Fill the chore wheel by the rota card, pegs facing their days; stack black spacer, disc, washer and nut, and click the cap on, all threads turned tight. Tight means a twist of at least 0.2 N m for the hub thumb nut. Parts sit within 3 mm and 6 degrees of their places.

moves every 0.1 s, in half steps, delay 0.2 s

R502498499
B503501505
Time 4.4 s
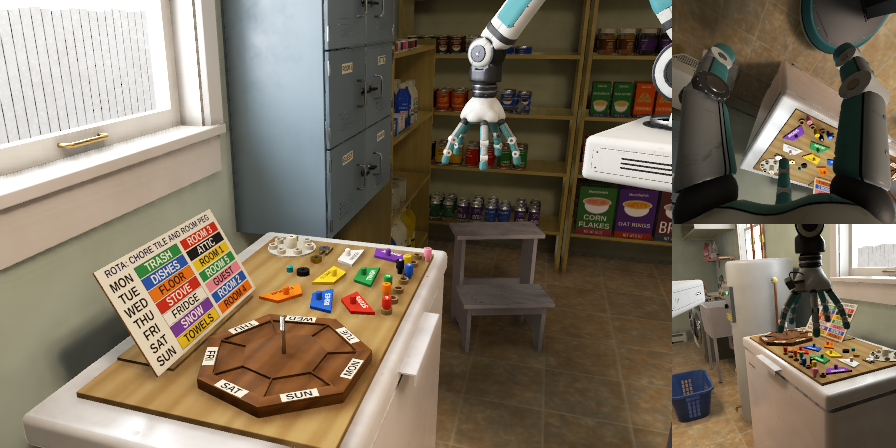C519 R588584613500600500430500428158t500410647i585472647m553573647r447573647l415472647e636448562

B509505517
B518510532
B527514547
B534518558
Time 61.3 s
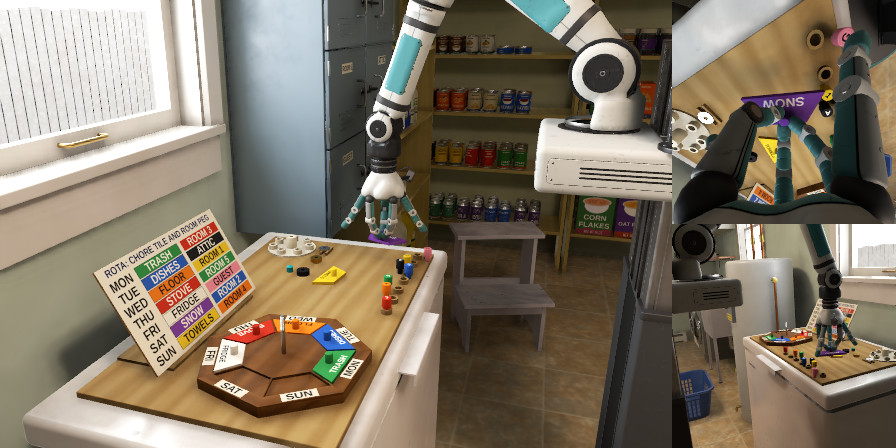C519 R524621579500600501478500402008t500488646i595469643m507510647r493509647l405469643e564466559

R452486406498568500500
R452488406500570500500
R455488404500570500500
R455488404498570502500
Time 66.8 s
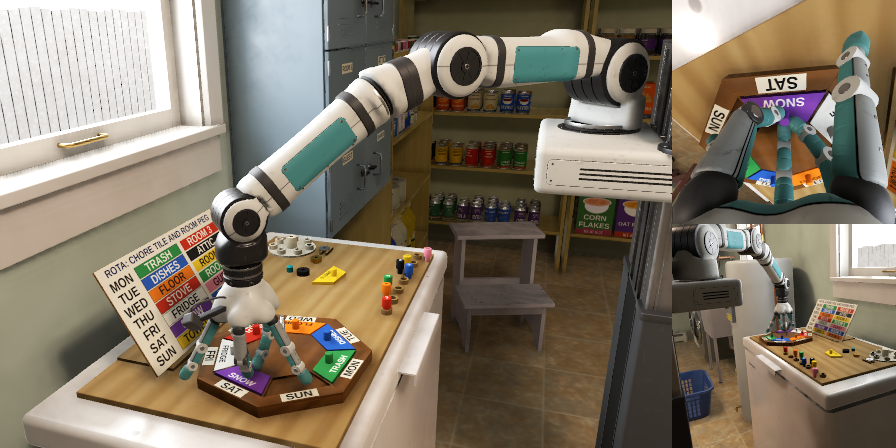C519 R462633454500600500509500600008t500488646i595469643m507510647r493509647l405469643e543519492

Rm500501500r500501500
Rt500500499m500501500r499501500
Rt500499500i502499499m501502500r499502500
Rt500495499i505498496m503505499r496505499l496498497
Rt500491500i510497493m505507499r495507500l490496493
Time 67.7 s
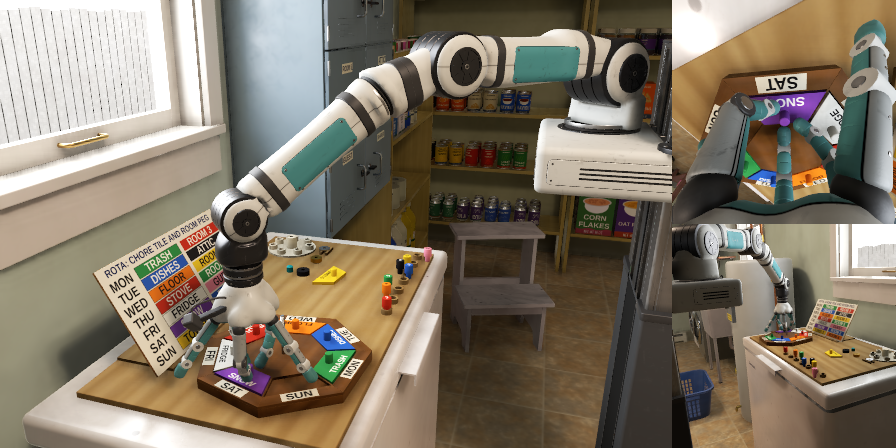C519 R462633454500600500509500600026t500478646i605466636m512517647r488517647l395466636e543519492

R502486502i504499497
R502466502i504499496
R505440509
R510418521i503499497l499500499
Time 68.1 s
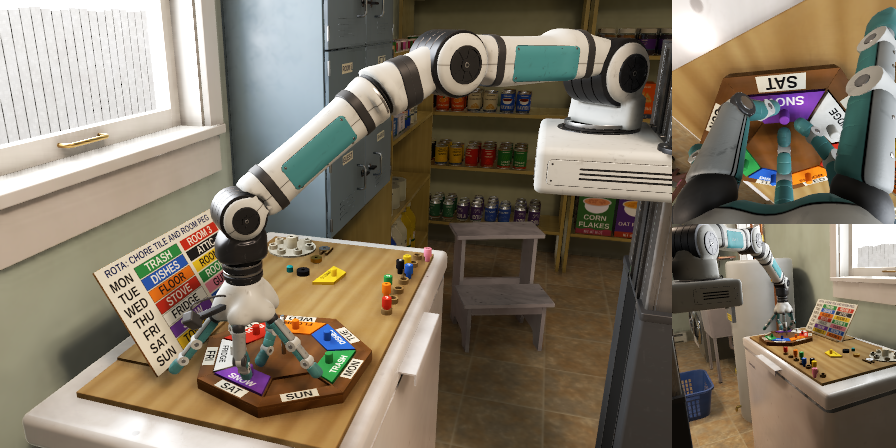C519 R462631454500600500509500600027t500478646i610464632m513518646r487517647l388464630e543519492

R517418546500498500500
R526436573500496500500
R532462594500496500500
R535484603500494500500l498499498
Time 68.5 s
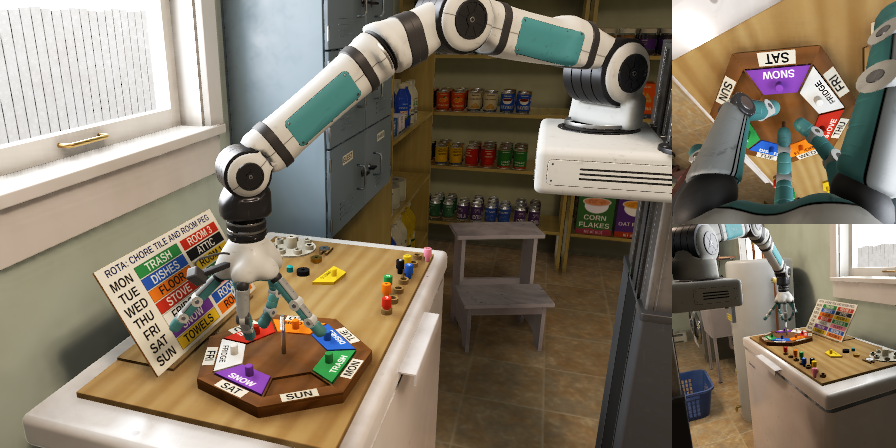C519 R464616461500600500508500600027t500478646i613464629m513518646r487518647l388464630e545503495

R536500605500494498500
R536506605500494498500
R534510605502494500500l499500499
R534510605502494500500
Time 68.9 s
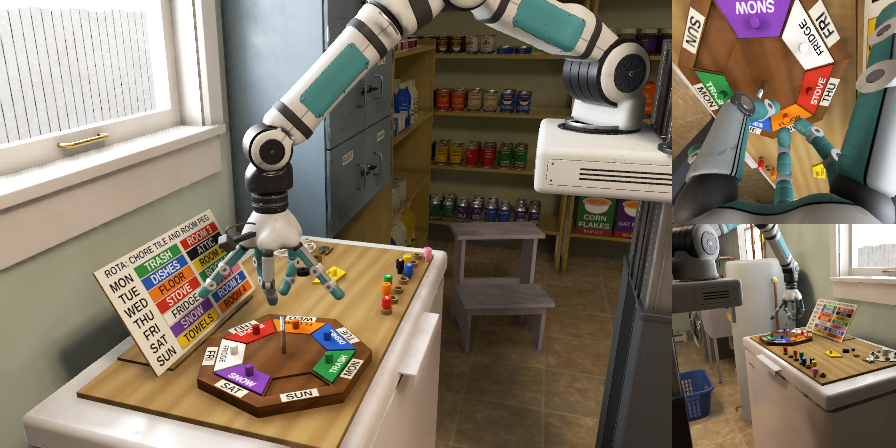C519 R471613483500600499504501600027t500478646i613463629m513518646r487518647l387464629e547487505

R537510603500494500500
R536510605500494500500
R536510605502494498500l498499498
R534508605502494498500l498499498
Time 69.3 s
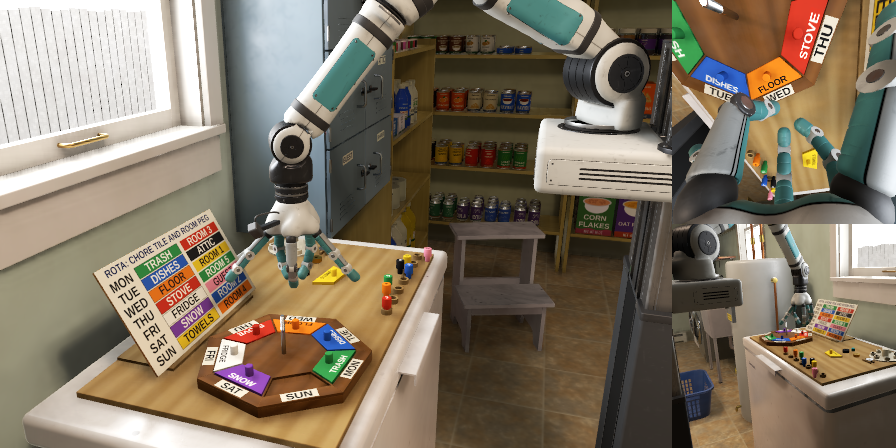C519 R479616506500600499499501600027t500478646i613463629m513518646r487518647l388464630e548480516

R535510603500494500500
R534510605500494500500l500500499
R536510605500494500500
R536512605502494500500
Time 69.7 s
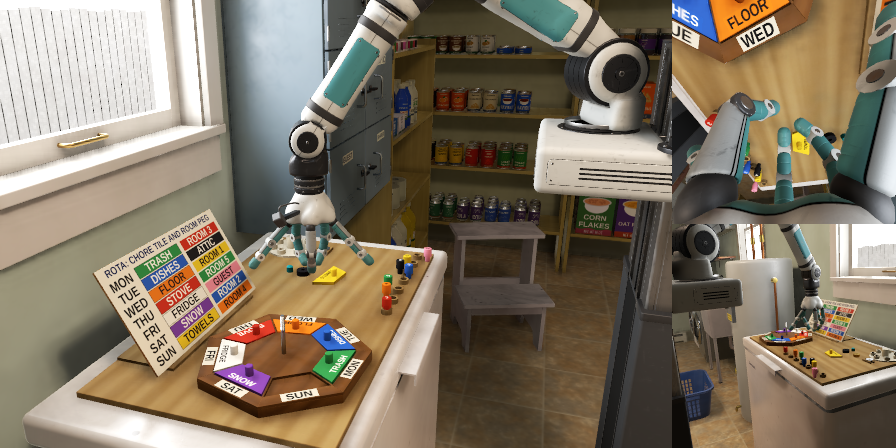C519 R486618528500600500494501600027t500478646i613463629m513518646r487518647l387463629e550476528

R535518603502494500500
R533528598l500500501
R527538580500498500500
R519542548l500500501
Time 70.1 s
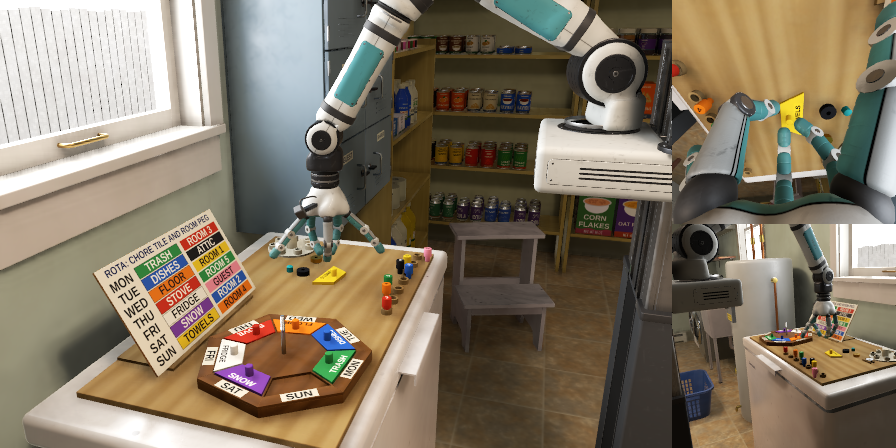C519 R493622551500600500490500599027t500478646i613463629m513518646r487518647l388464629e551476540

R510532521
R503516506
R502502500l499500499
hold
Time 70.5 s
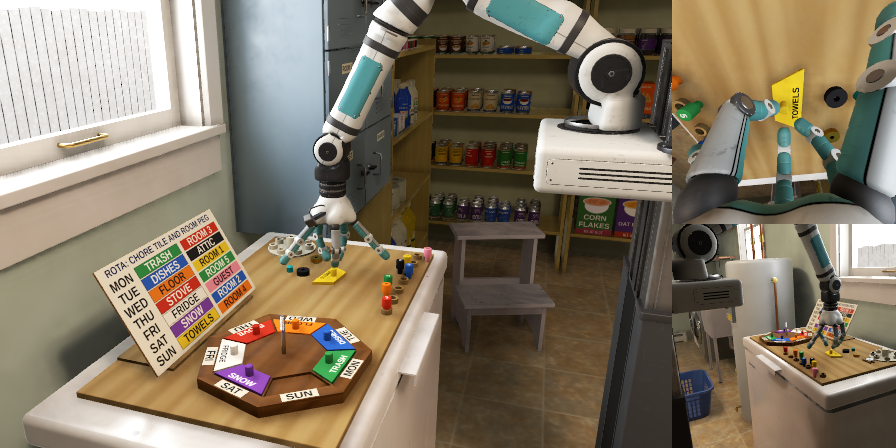C519 R496630560500600500489500599027t500478646i613463629m513518646r487518647l388464630e549481548

hold
R502508500t500503500m498497500r502497500
R502520498t500504500m497496500r503496500
R502524498t500504500r503496500
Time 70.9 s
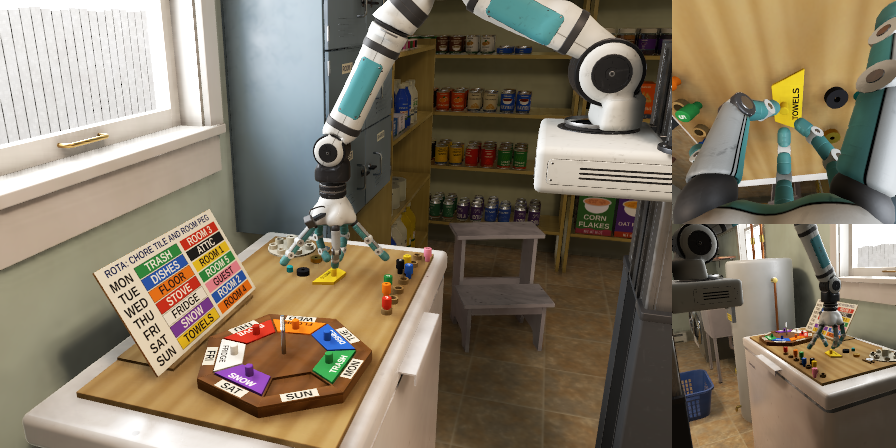C519 R496630560500600500489500599027t500478646i613463629m513518646r487518647l389464631e549481547

R502522500t500504501m497496500r503495500
R504514502t500504501m497496500r503495500
Rt500505500m497496500r503495500
Rt500506500m497496500r504495500
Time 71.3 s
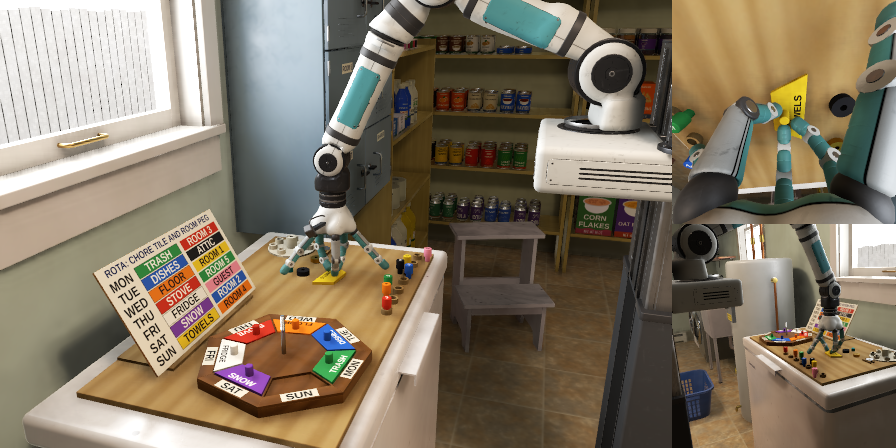C519 R496636559500600500489500599017t500483647i613463629m510513647r491513647l389464631e547485548

Rt500506500m497495500r504495500
R502498500t500503498m498498498r502497498
Rt500506495i497501503m496495496r504494495l501500500
Rt500510492i494502505m494492493r506492492l504501503
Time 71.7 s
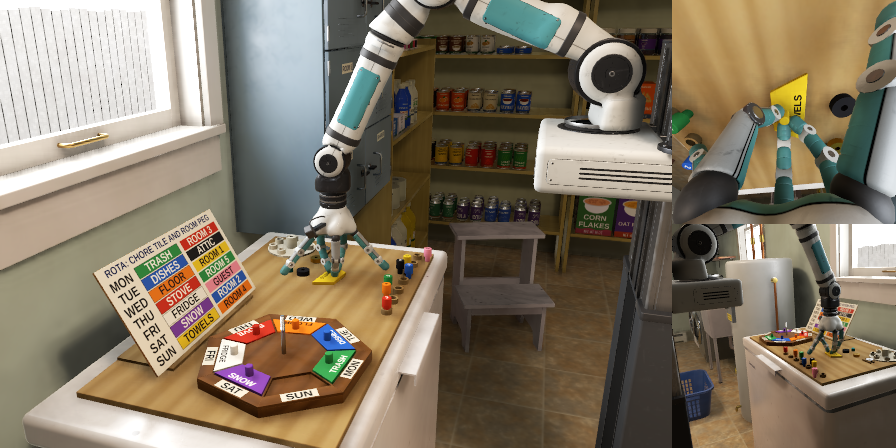C519 R496636560500600500489500599009t500487648i613463629m508511648r493510649l389464631e546485548

R502494500t500512493r507491493l506502505
R502474500t500511494i494502505r506492494l506502505
R502450500i494502505l504501503
R502422502500494500500i494502505
